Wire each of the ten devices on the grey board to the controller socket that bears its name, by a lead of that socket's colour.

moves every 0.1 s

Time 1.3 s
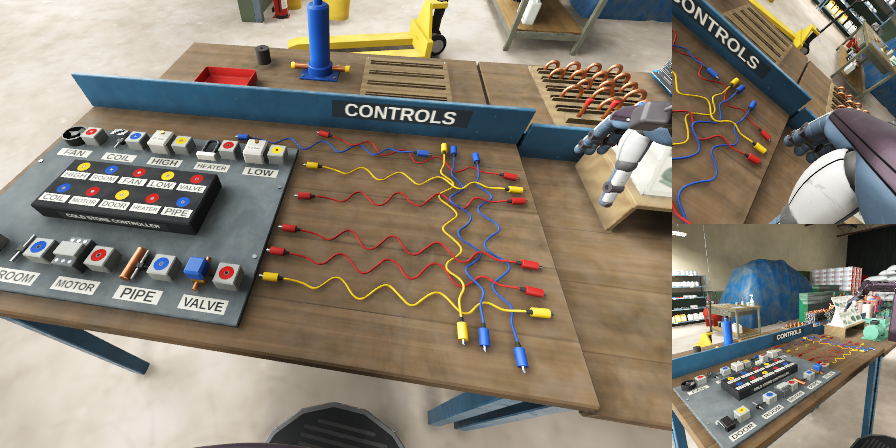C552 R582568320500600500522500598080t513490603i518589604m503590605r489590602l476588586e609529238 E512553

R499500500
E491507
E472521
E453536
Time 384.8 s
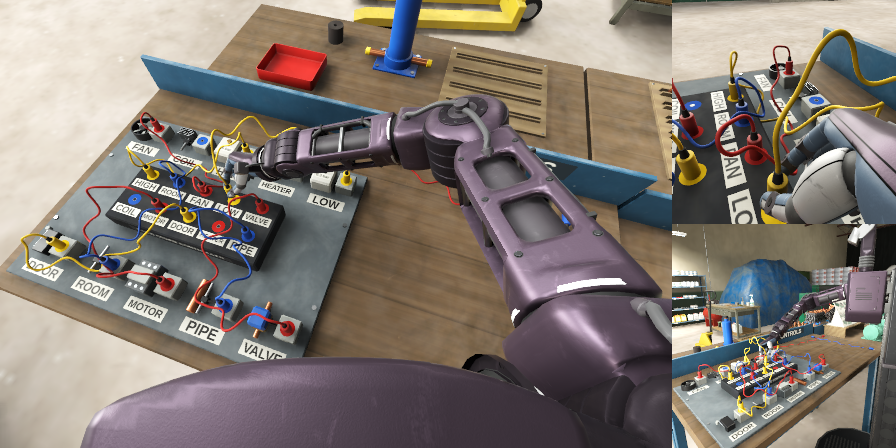C562 R442629336446578468450502587004t513528604i513551605m506537553r492536548l482535543e535567310 E500562

Rt500505499i500496499m499500501r500500501l500499501
Rm499499502
Rm500499503r500499502
R500500499501500500500l501500501
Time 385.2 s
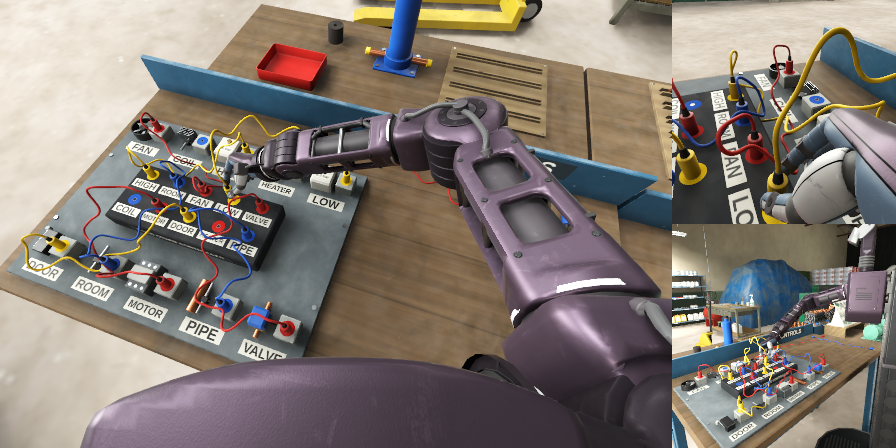C562 R442629336446578468450502587004t512528604i513552605m505537555r492536549l481534544e535568310 E500562

R500501498503500500500
R500501497504500500500
R500502498
R500502499
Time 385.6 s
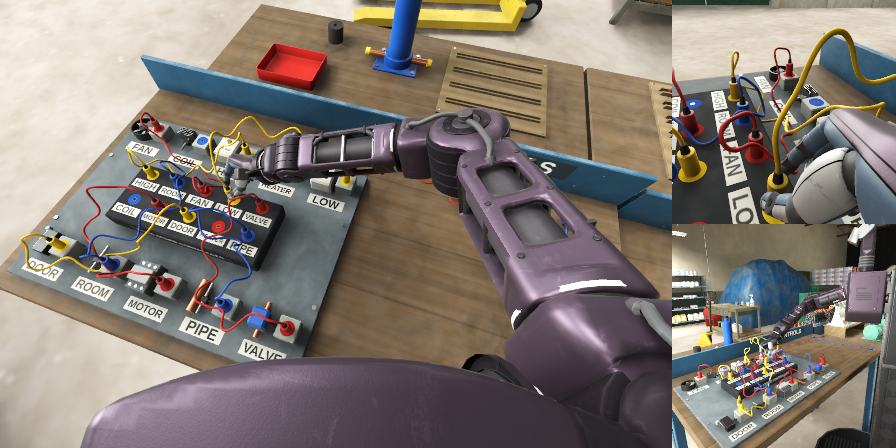C562 R442630336446579471450498587004t512528604i513552605m506537556r491535549l482534545e537571309 E500562

R499503499
R499503499
R500503499501500501500
R500503499
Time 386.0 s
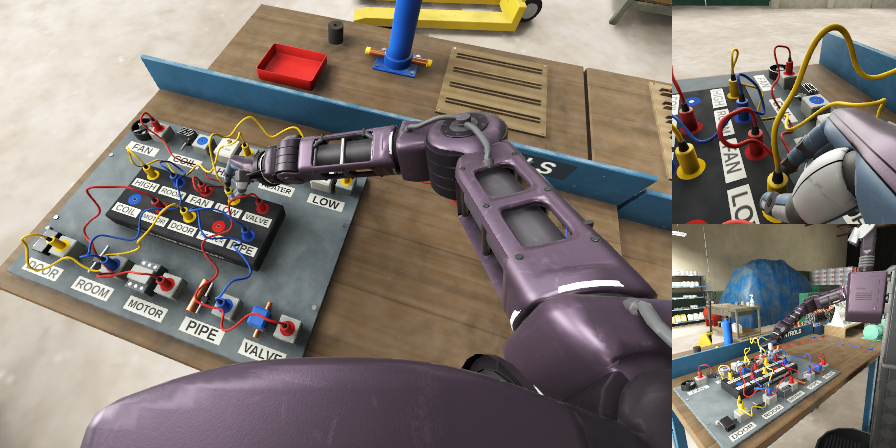C562 R442631336446579471450498587004t513528604i513552605m506537556r491535549l482534545e537572308 E500562

Ri501494498
Rt500506498i501493498
Rt500508498i501492498m500500499
Rt500509497i501491497m500501498r500501499l500500499
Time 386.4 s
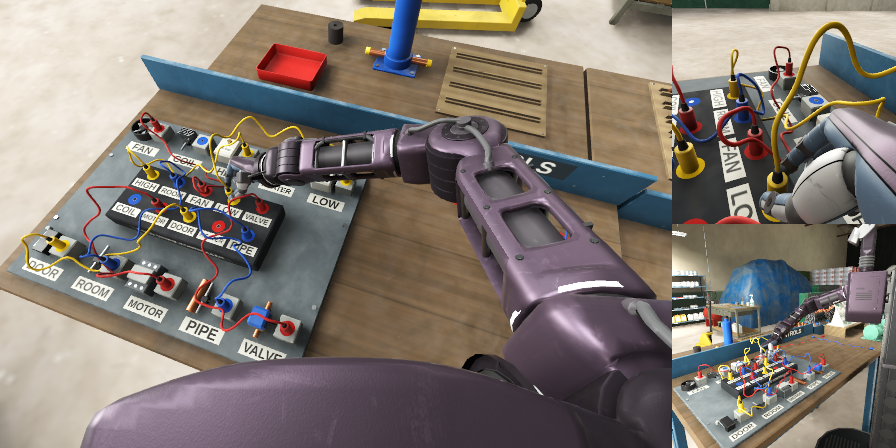C562 R442631336445579471450497587004t513528604i513552605m506537556r491535549l482534545e537573308 E500562

Rt500512496i502487496
Rt501519493i504480492
Rt501521492i504478491r500500499
R500503499t501521491m500500499l500501499
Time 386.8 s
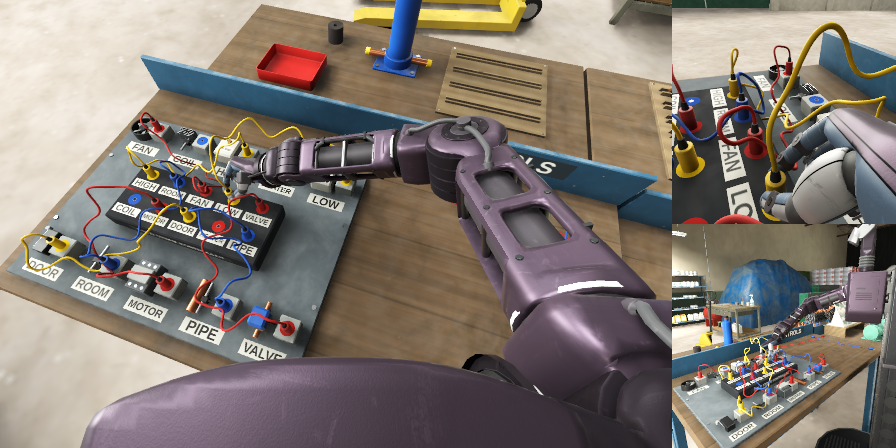C562 R442632336445579471450497587003t513529604i518550605m506538554r491536548l482534544e537573308 E500562

R500504500501500500500t502522491r500500499
R500506500502500500500
R500507500
hold
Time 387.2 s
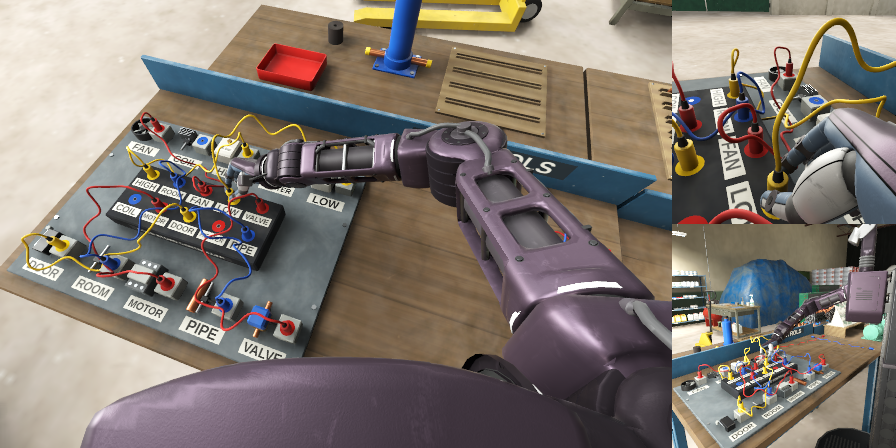C562 R442632336445579473450495587003t513529604i514550605m506538553r491536548l481535543e537575308 E500562

R500505499500500500500
hold
hold
hold
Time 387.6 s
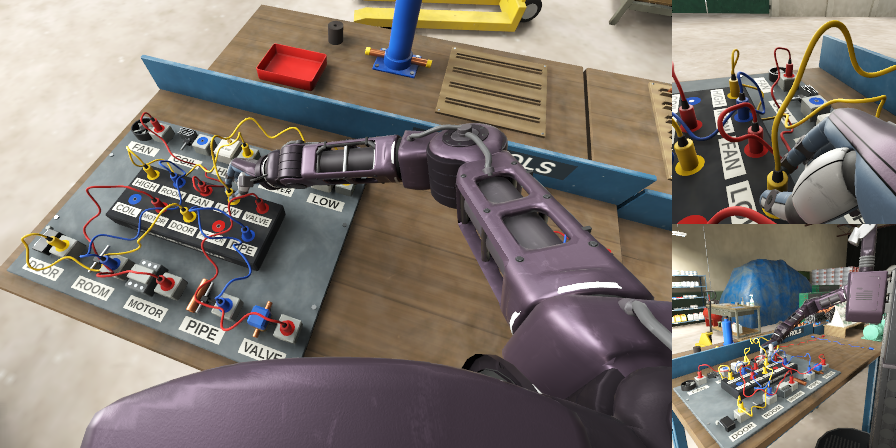C562 R443632336444578473450495587003t514529604i514551605m506538553r491536547l481535543e537575308 E500562

hold
hold
hold
R500502500t501514495i502486495
R500499499500500500500t500503499i500496499
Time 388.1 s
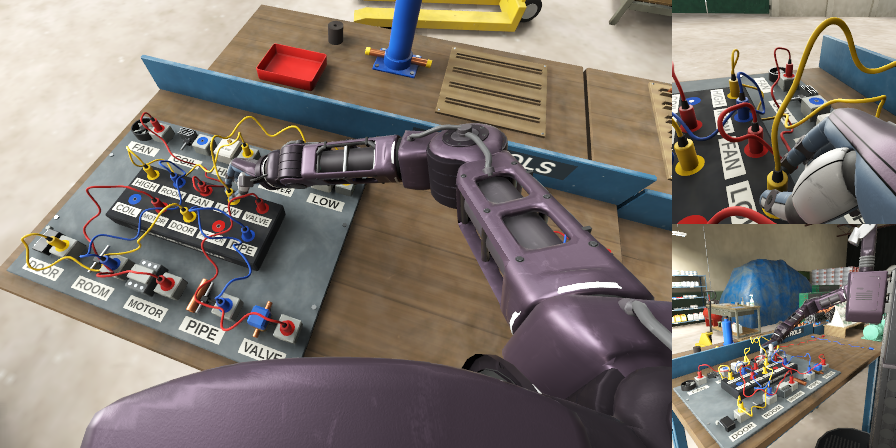C562 R443632336444578473450495587003t514529604i514551605m506538553r491536547l481535543e537575308 E500562

R499499499t500498500i500501500
R499499499t500496500i499503500
R501495501499500499500t500496500i500504500
R503492503498500498500
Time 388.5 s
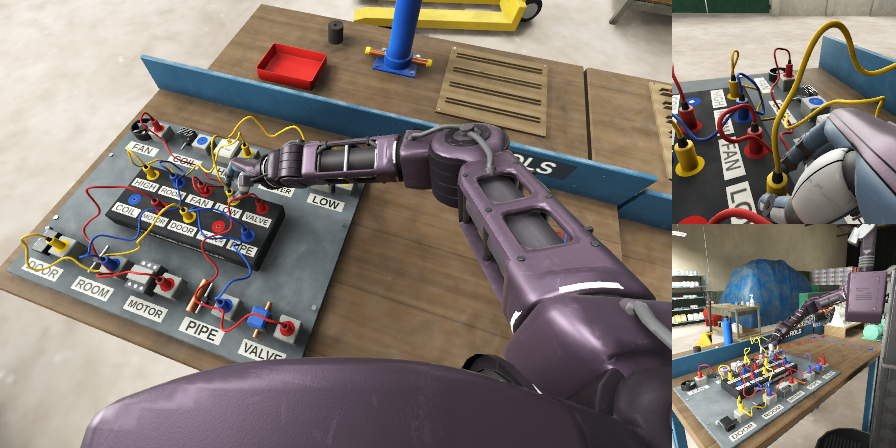C562 R443631336444578472450495587008t513525604i514554606m506538553r491536547l481535543e538574307 E500562

R504491504497500498500t500498500m500500501r500500501l500499501
R503492503497500498500t500498500i499501499m500499505r500499504l500500502
R502494502m500498506r500499503l500499503
Ri499501500m499499506r500498504l501498505
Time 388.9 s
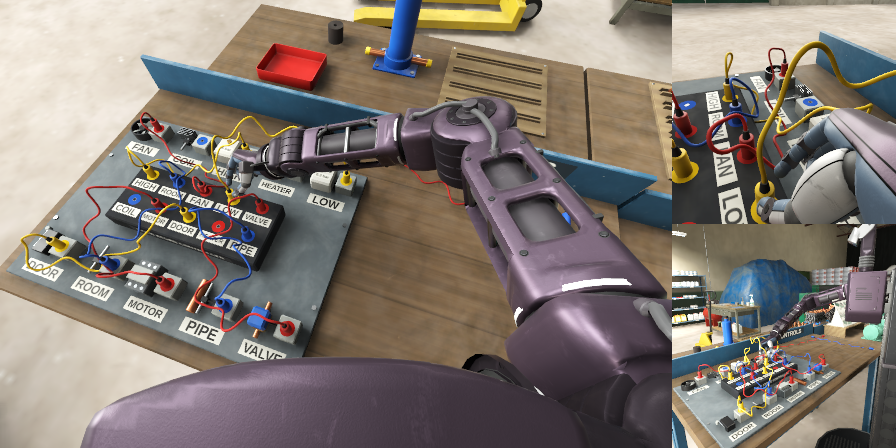C562 R445628338446579469450500587011t513523604i513556605m506537557r492535550l481535545e537567310 E500562

Rm499500505r500498503
Rm500500502l500500502
R499500498m500500502r500500502l500500501
R496499496l500500501
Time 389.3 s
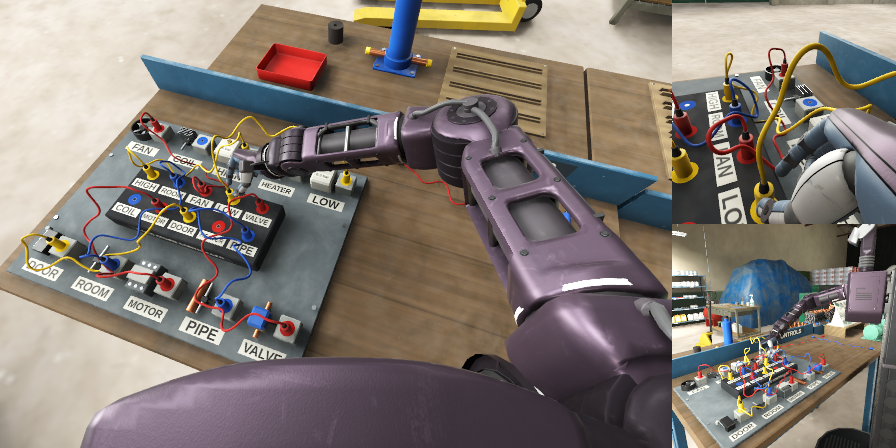C562 R445628338446579469450500587011t513522604i513557606m505536561r492533553l482533548e537567310 E500562

R494498494l501499502
Rr500500501
R497500497r500500501
R499500499
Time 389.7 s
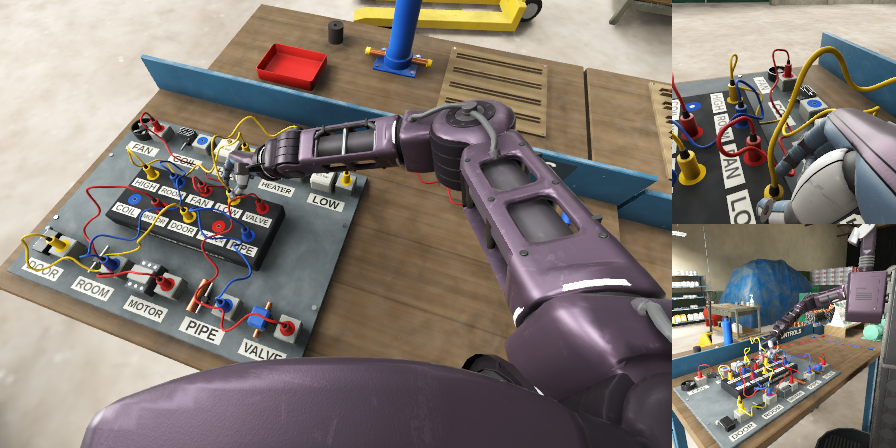C562 R443628336446579469450500587011t513522604i513557606m505536562r492533555l482532550e537569309 E500562

Rt499504501i500494500
hold
Ri500494500
Rt500506500i501494500
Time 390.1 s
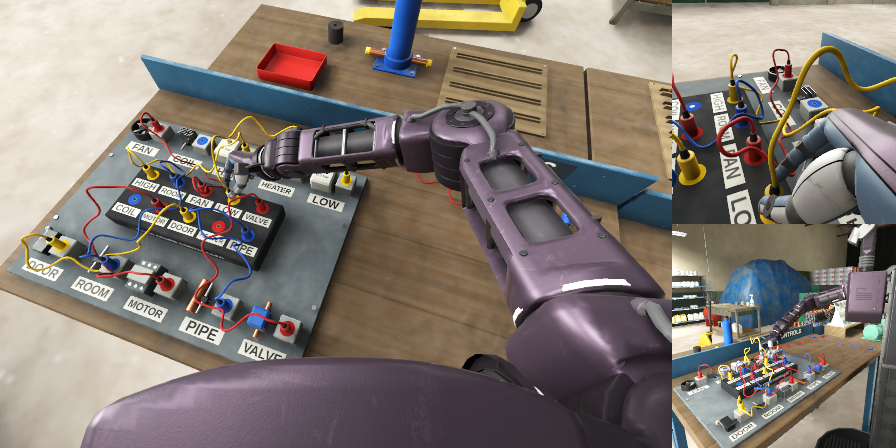C562 R443628336446579469450500587005t512526605i513552606m505536562r492533555l482532550e537569309 E500562

Rt501506500i501494500m500500501
Rt501506500i501494500
Ri501493499
Rt500505498i501494498
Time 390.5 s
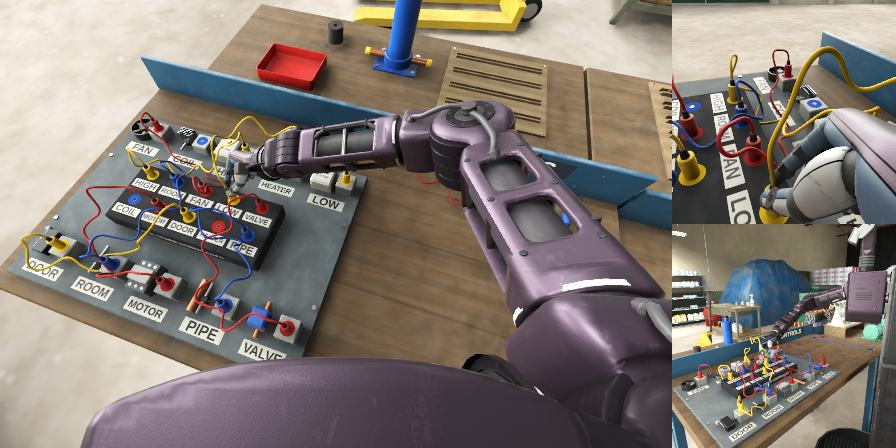C562 R443628336446579469450500587000t513530605i514547606m505536563r492533555l482532550e537569309 E500562

Rt500510496i501491496m500500498r500501498l500500498
Rt500509497i501493497m500500497r500500497
R499501499t501507498i501494498
R498502500t501506498m500500497r500500498l501500498
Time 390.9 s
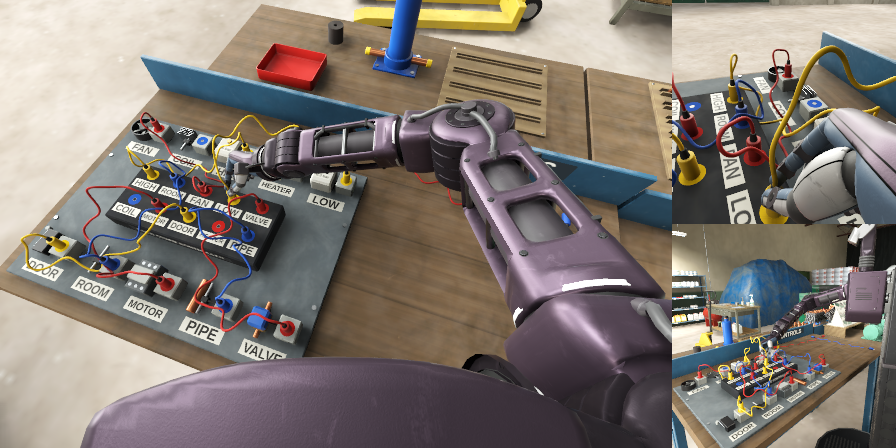C562 R443628336446579469450500587000t513531605i514546606m505536560r492533553l482533548e537569309 E500562

R498502500r500501498
R498502500t500507498i501493498m500500498l500501498
Rt500509497i501492497m500500498r500501498
Rt500510497i501491497m500500498l500501498
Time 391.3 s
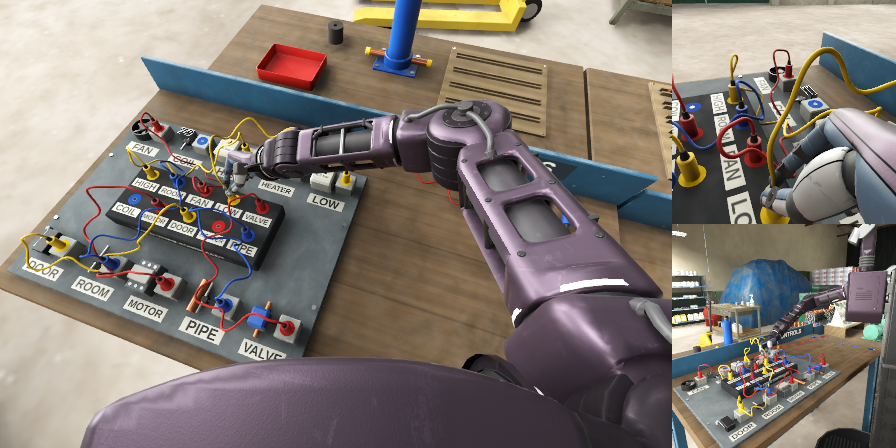C562 R442628337446579469450500587000t513531605i514546606m505536558r492534551l482533546e536569310 E500562

Rt500511497i501490496m500500497r500501498
Rt500512496i501489496r500501498l500501498
R500504500i502488496m500500498
R501507500m500501498r500501498l500501498
R501510500500500500500
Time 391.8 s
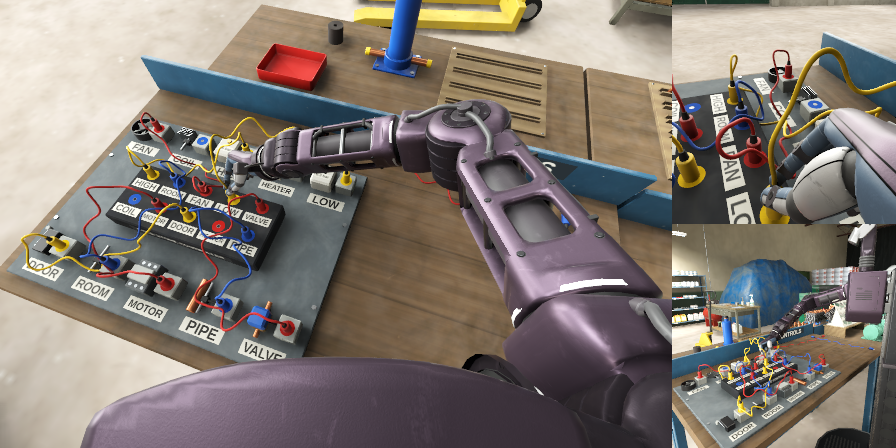C562 R442628337446578469450499587000t514531605i514546606m505537554r492536548l482535544e536569310 E500562

R502513500e497505499
R502513499e498504499
hold
hold
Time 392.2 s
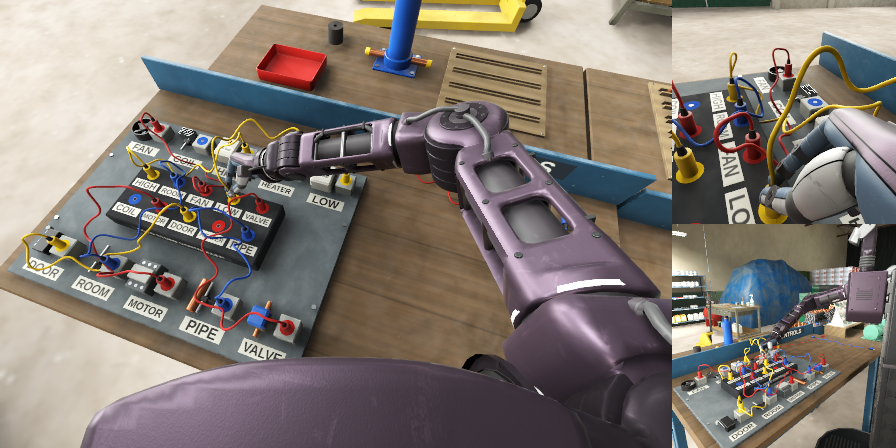C562 R443630337445578470450499587000t514531605i515546606m505537553r492536547l482535543e536569310 E500562

R500509500
hold
hold
hold
R500503499500500499500t499510497i501491496
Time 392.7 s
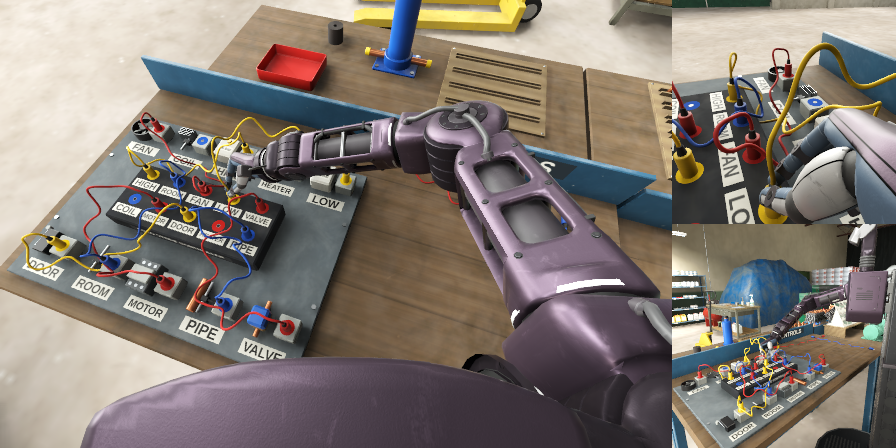C562 R443630338445578470450499587000t515531605i515545606m505537553r492536547l482535543e535569310 E500562

R499498499500500500500t499502499i500500499m500500503r499500502l501499502
R499497499t498492500i498510500m500498506r500498507l501498505
Rt499489500i498513500m500500506r500499505l500499504
Rt499489500i498513500r500499503
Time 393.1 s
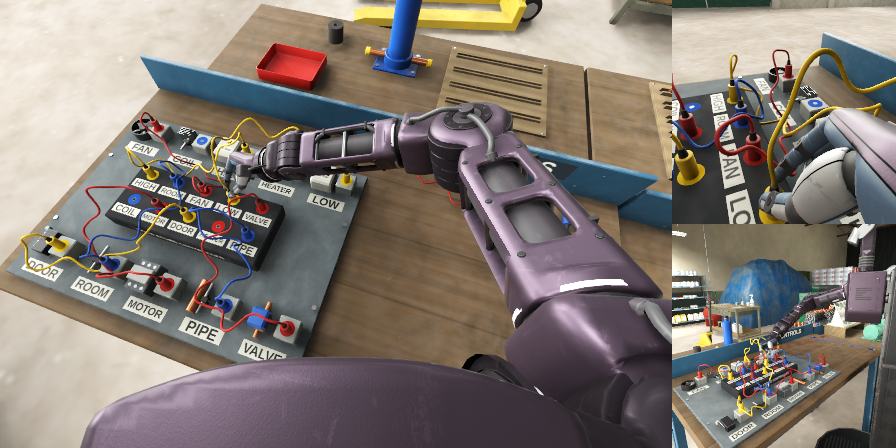C562 R443629337445578469450499587006t513525605i513553606m505536558r492534552l482533547e537569309 E500562

Rt500494500i499507500m500501503r500500502l500500501
Ri500502500l500500501
hold
R500499500m500500501r500500502l500500501
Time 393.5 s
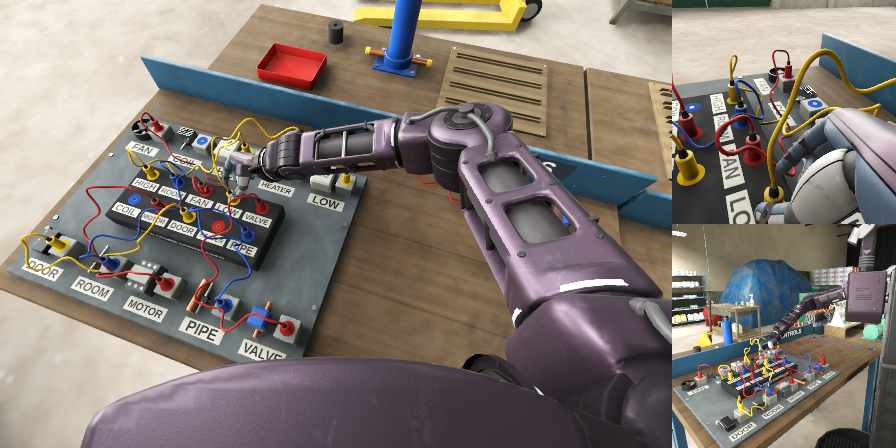C562 R443629337445578470450499587016t513519605i513560606m505537561r492534554l482533548e537569309 E500562

R504494502m500500501l500500501
R508486504l500500501
R513473505l500500501
R516462505501500501500
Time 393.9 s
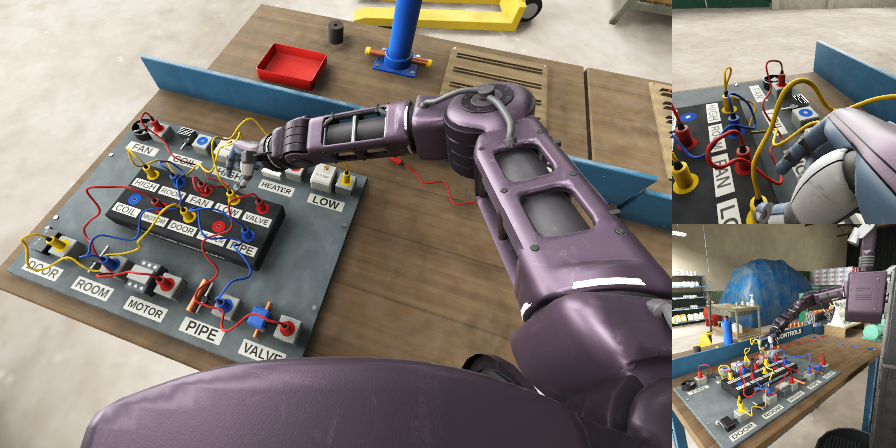C562 R447621339445578470450498587016t513519605i513559606m505537562r492534555l482533549e540564310 E500562

R517453502502501503500l501499501e527471503
R518447498503501504500e531475500
R523446495504501505500e540480495
R532450495506502506500e547486490
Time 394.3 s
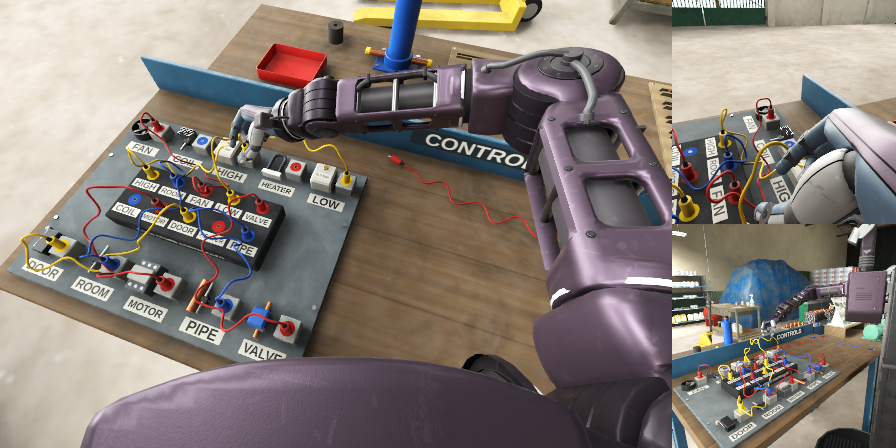C562 R456600339440576475452491587016t513519605i513559606m505537562r492534556l483532550e554554310 E500562

R545460494508503507500e555494483
R556471493509503506500
R564484491511504505500
R567493491512506504500
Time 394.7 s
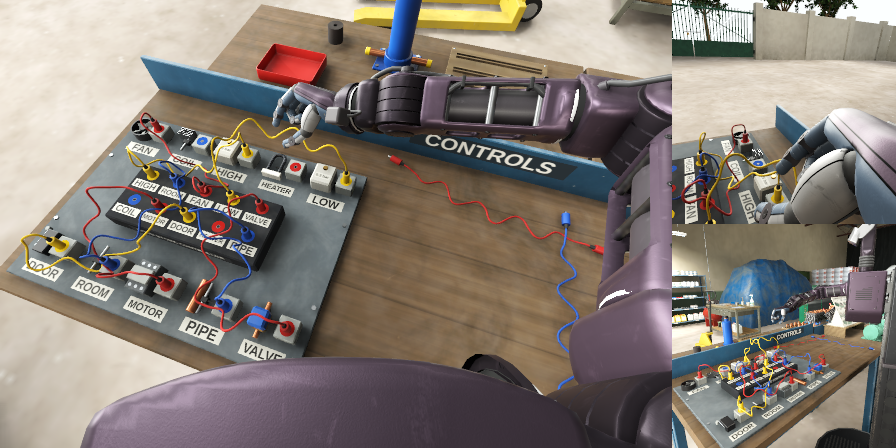C562 R480589336433573490459474588016t513519605i513559606m505537562r492534556l483532550e578554300 E500562

R568499491514507501500
R569501491515508498500
R569501490516508495500
R569501490517508492500
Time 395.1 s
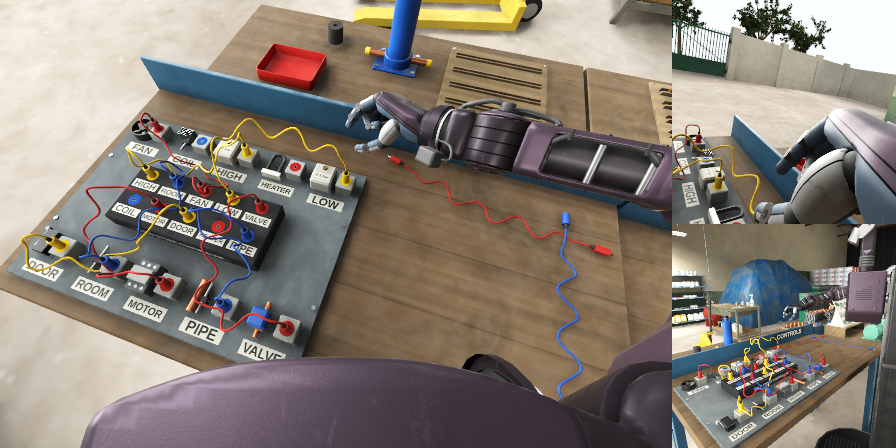C562 R509589334436575515468456584016t513519605i513559606m505537562r492534556l483532550e600559277 E500562

R568501491518507488500
R568501491518507485500
R567501492517506481500
R566501492516505479500
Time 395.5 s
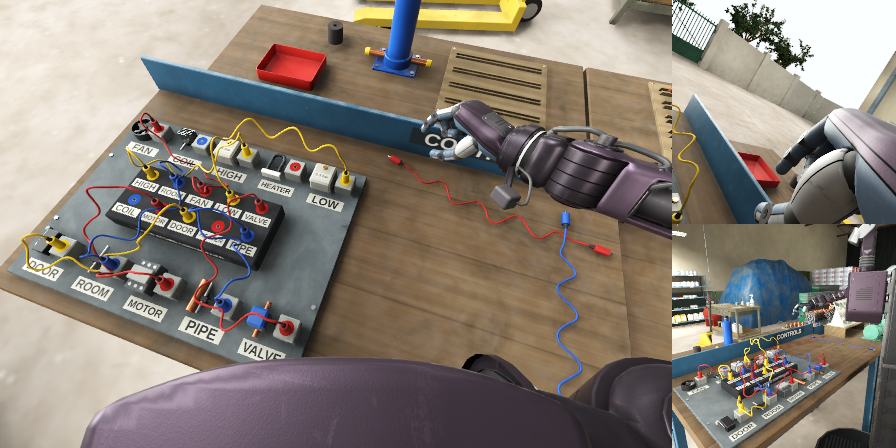C562 R538589331457581540463444574016t513519605i513559606m505537562r492534556l483532550e611554253 E500562

R565503492515503477500
R565506493515501475500
R561511494513499474500
R559518494511497474500
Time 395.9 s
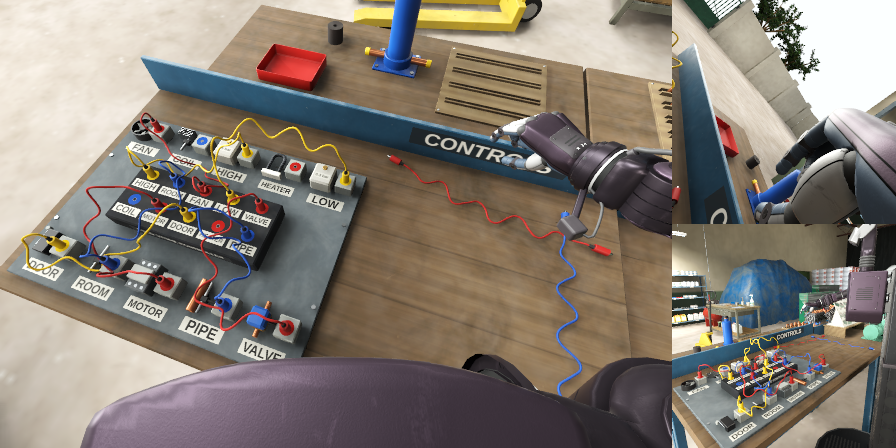C562 R566592328487581557443447563016t513519605i513559606m505537562r492534556l483532550e613547235 E500562

R556525495510496474500
R552530495509495475500
R547534495508494476500
R544538495506493477500e499512498
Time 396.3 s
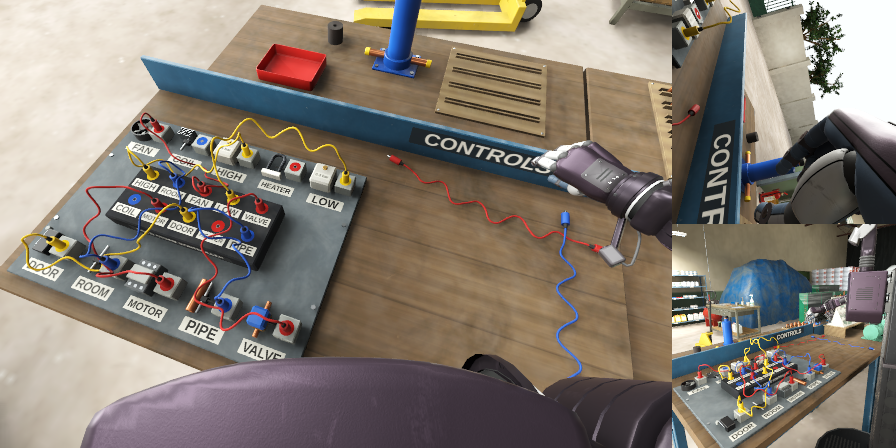C562 R588605326509574567423463552016t513519605i513559606m505537562r492534556l483532550e613551227 E500562

R542540496505492478500e499510506
R542542497504491478500e501504515
R541541497504491480500e501500523
R542542496503491482500e501496533
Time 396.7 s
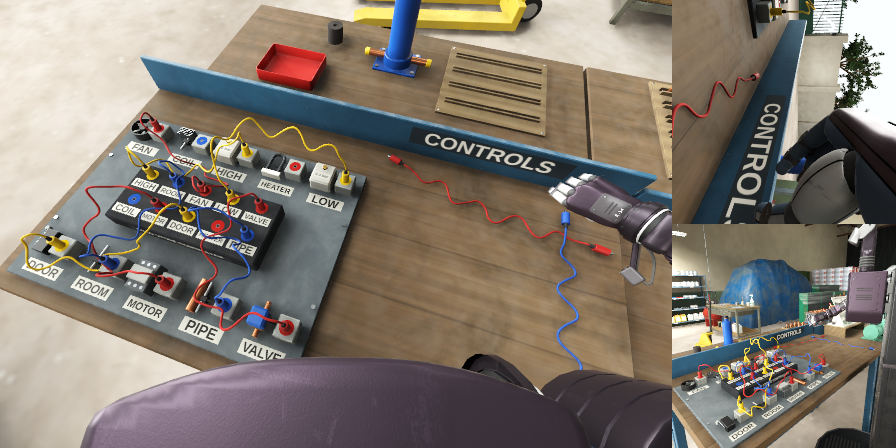C562 R606621324520566573409485539016t513519605i513559606m505537562r492534556l483532550e613553233 E500562

R540538497503492484500
R538534498502493486500
R530527498501496490500e494509532
R521520499501498495500e494513521
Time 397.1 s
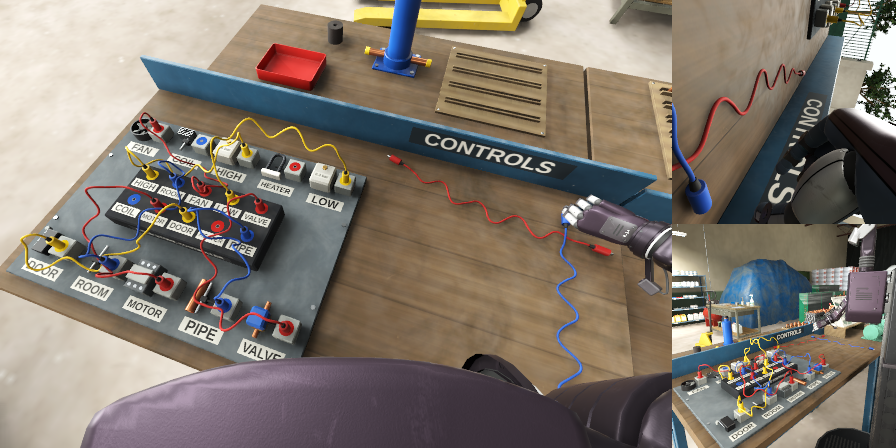C562 R621635323524560576405499531016t513519605i513559606m505537562r492534556l483532550e612553248 E500562

R513513498e496513512
R507507499
R503503499
hold
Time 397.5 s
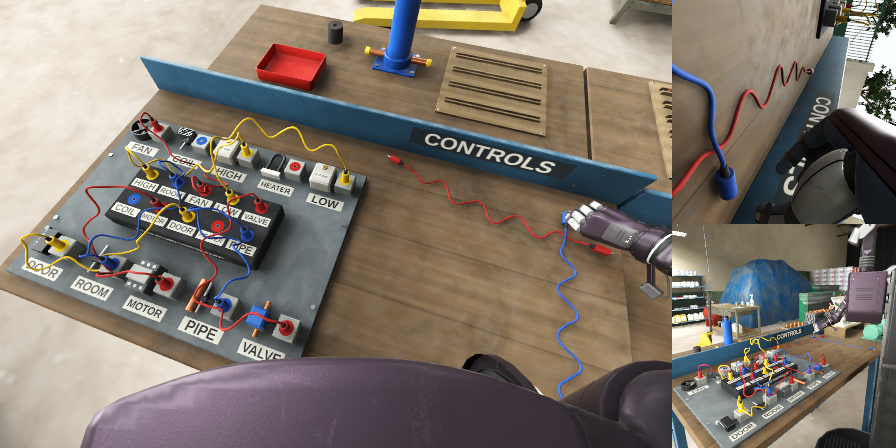C562 R624637323524560577405499530016t513519605i513559606m505537562r492534556l483532550e611557252 E500562

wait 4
R499499500
hold
hold
R500507502
R501515505499501499500e495516512
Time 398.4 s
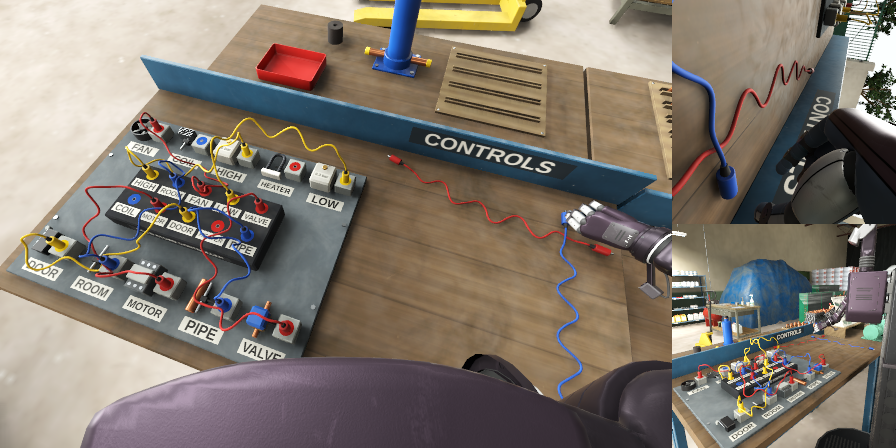C562 R624638323524560576405499531016t513519605i513559606m505537562r492534556l483532550e610558253 E500562

R500520506e493520513
R500520505e492521512
R500517505e491520511
R500514503e492518508
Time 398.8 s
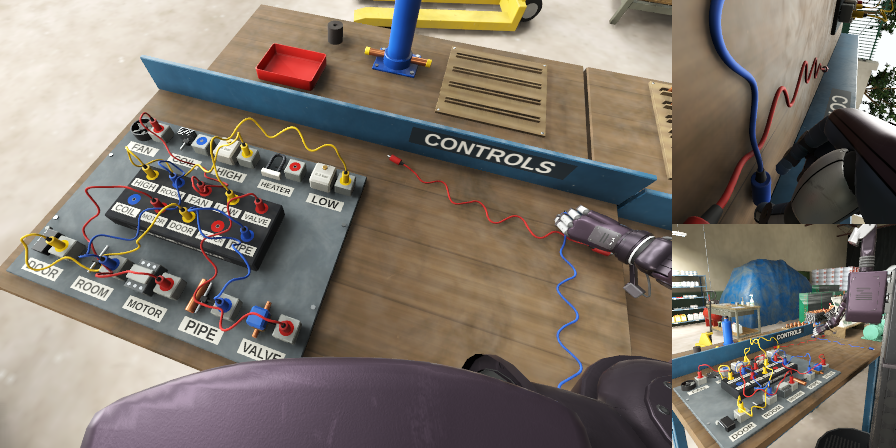C562 R625647325525560576405500531016t513519605i513559606m505537562r492534556l483532550e607566258 E500562

hold
R499502500
hold
Rt500506500i500494500
hold
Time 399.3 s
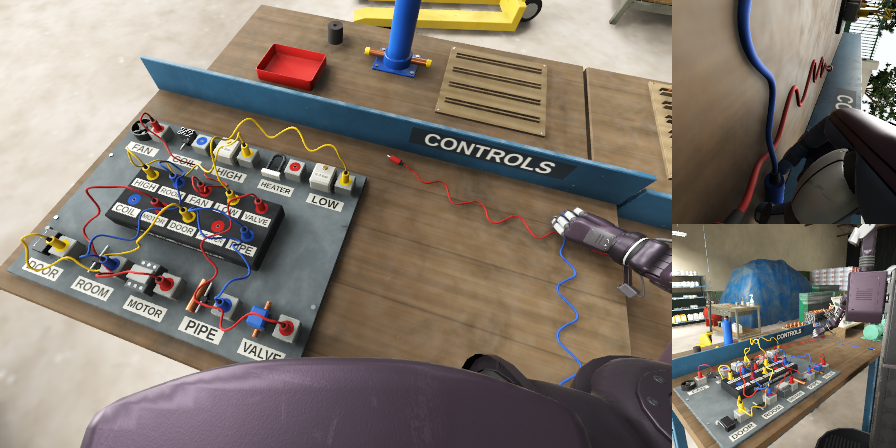C562 R625649326525560576405500531015t513520605i513559606m505537562r492534556l483532550e606569259 E500562

Ri500493500
Rt500505500i500493500
Rt500505500i501493500
Rt500505500
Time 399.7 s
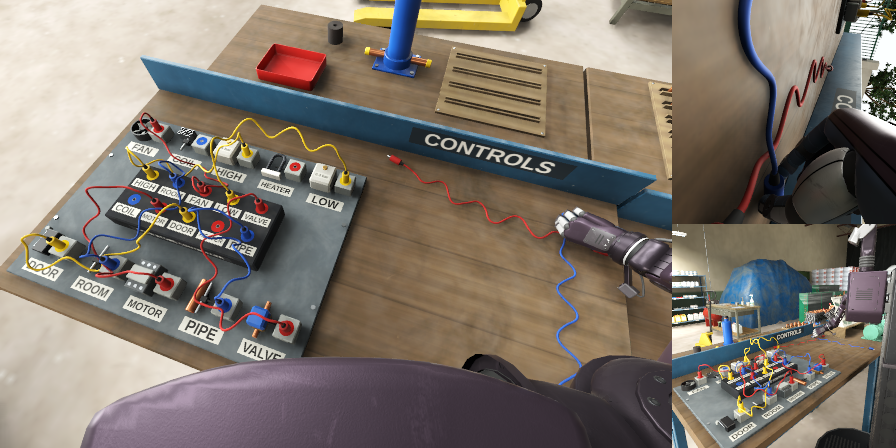C562 R625649326525560576405500531006t513526605i513551606m505537562r492534556l483532550e606569259 E500562

Rt500504499i501494498
Rt501509497i502489496m500500498r500500498l500500498
R499499500t501513495i502486494m500500497
R499491500r500500497
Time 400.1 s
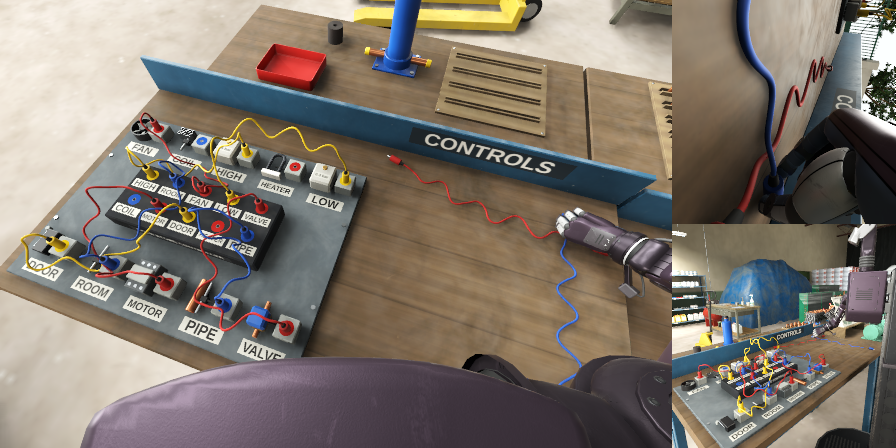C562 R625649326525560576405500531005t513526605i514549606m505537560r492534554l482533549e606569259 E500562

R499482500i501488496m500500497l501500498
R499471499r500500498
R498464499t501512496m500500497r500500498l501500498
R499457500
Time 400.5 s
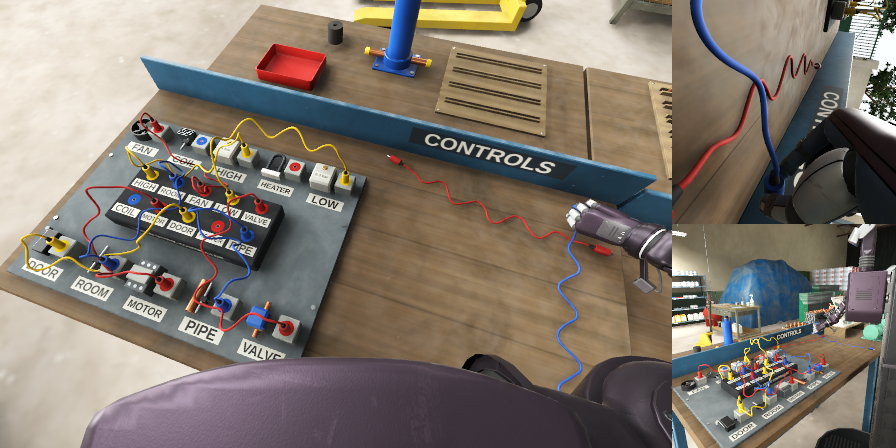C562 R625638326526560576405501532004t513527604i513550606m505537557r492534552l483533547e610560252 E500562

R499455500m500500497r500500498l500500498
R499453500
R498454500i502488495m500500498r500500498l500500498
R498457500
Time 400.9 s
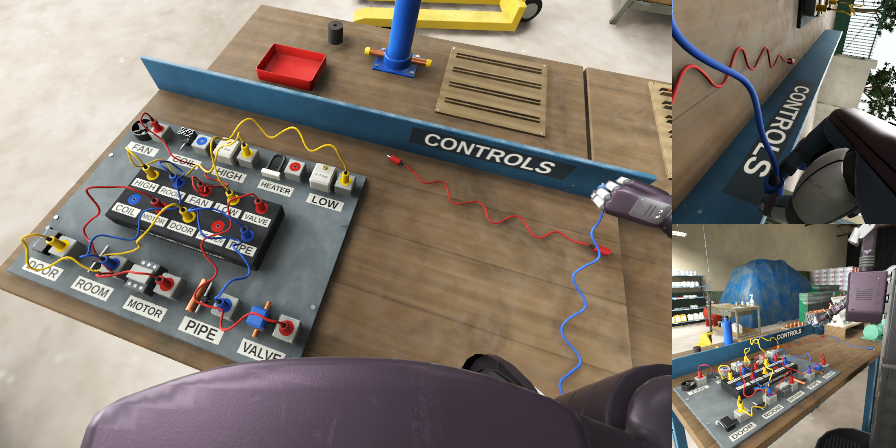C562 R625620326526560576405501532004t513526604i513549606m506537555r492534550l483533545e613551240 E500562

R499462500t502512496m500501498r499501498l500501499
R499470500
R499480500
R499490500
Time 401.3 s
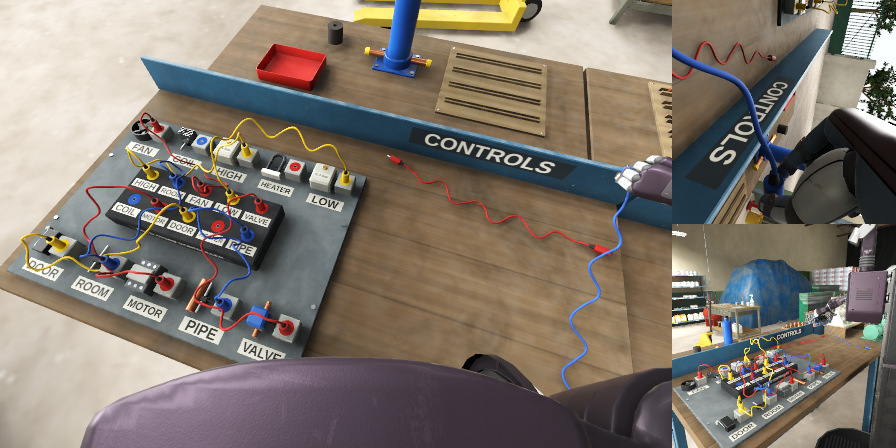C562 R625607326526560576405501532005t513526604i513549605m506538553r491535548l482533544e613549233 E500562

Rr500501499l500501499
hold
hold
R498499500
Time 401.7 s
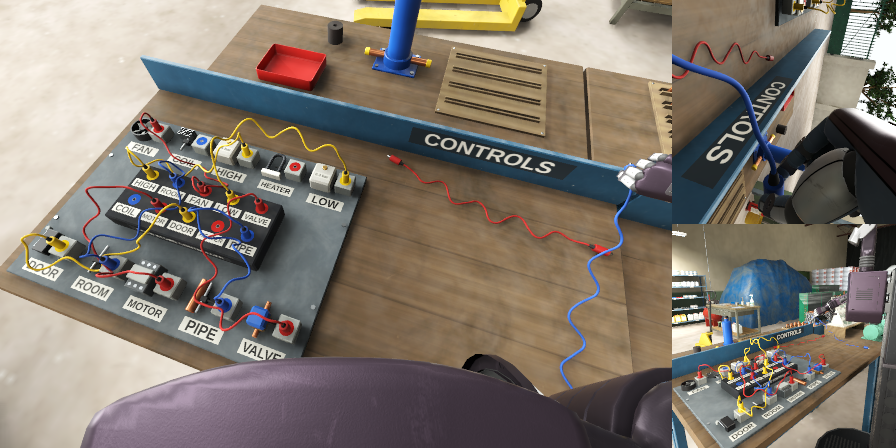C562 R625606326525560576405500531005t513526604i513549605m506538553r491536547l482534543e613549233 E500562

hold
B500504500
B500511500
B499519500
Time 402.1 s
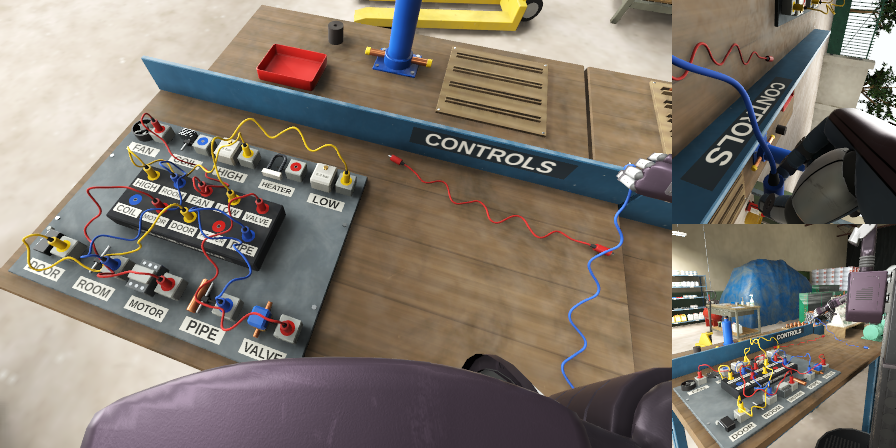C562 R624607326525560576405500531005t513526604i513549605m506538553r491536547l482534543e612549232 E500562

B498527500
R497498500 B498534500
B498541501
B498548501
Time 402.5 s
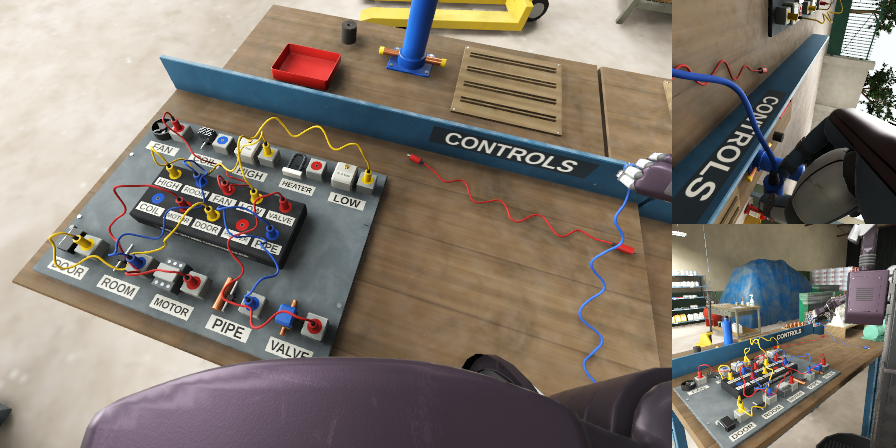C562 R624606326525560576405500531005t513526604i513549605m506538553r491536547l482534543e613549233 E500562

B497554501
B497559500
B497563500
B497567500
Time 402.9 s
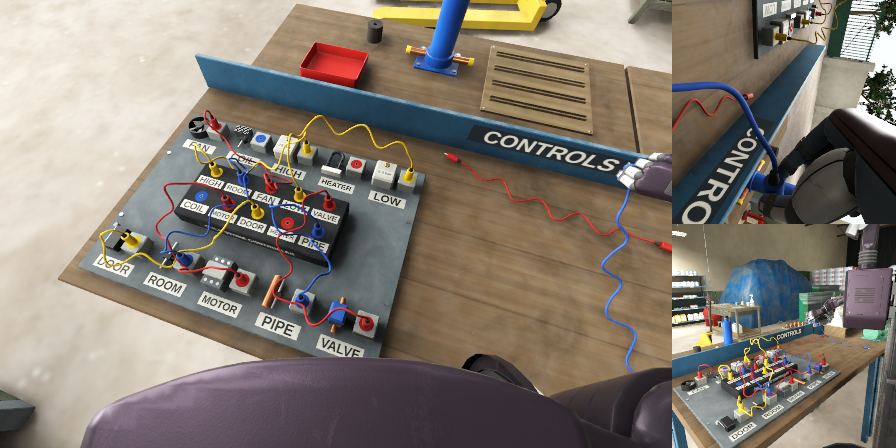C562 R625606326525560576405500531005t513526604i513549605m506538553r491536547l482534543e613549233 E500562

B497570501
B496573501
B496574501
B496576500
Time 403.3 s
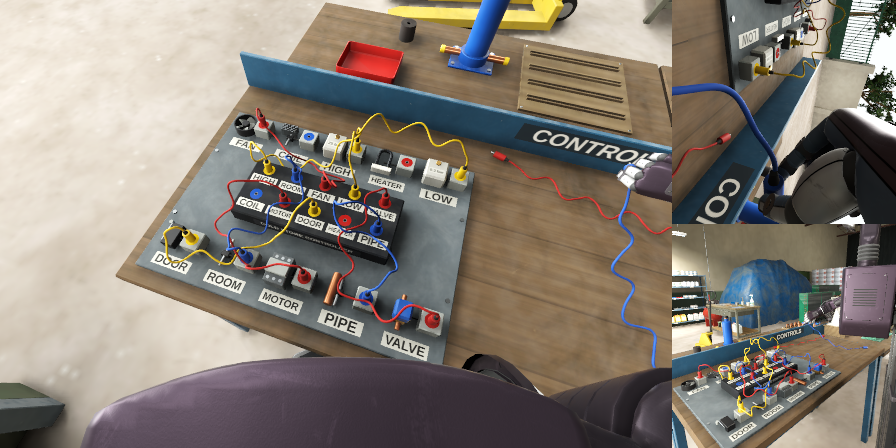C562 R625606326525560576405500531005t513526604i513549605m506538553r491536547l482534543e613549232 E500562

B497576500
B497574501
B496571501
B496569501
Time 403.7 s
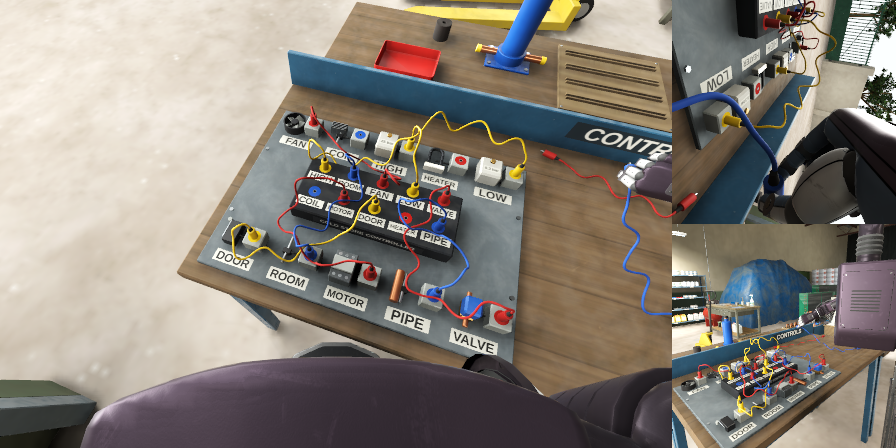C562 R625606326525560576405500531005t513526604i513549605m506538553r491536547l482534543e613549232 E500562

B497564500
B497561501
B497556501
B498550501
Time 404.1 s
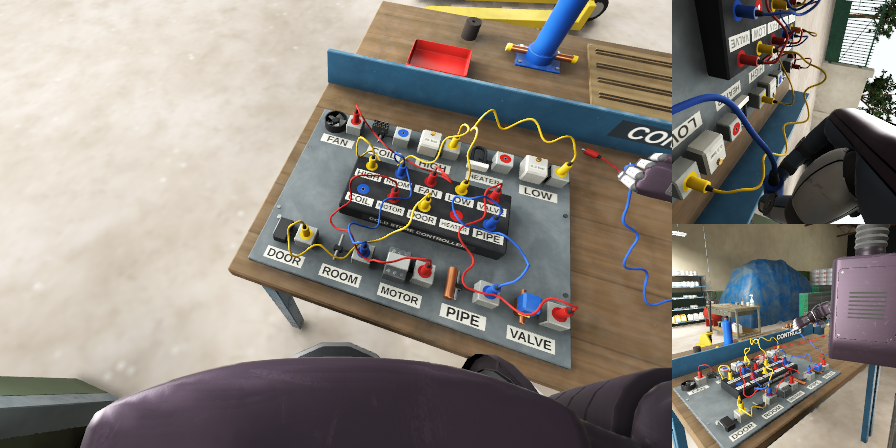C562 R625606326525560576405500531005t513526604i513549605m506538553r491536547l482534543e613549233 E500562

B498543500
B498537500
B498529500
B499522500
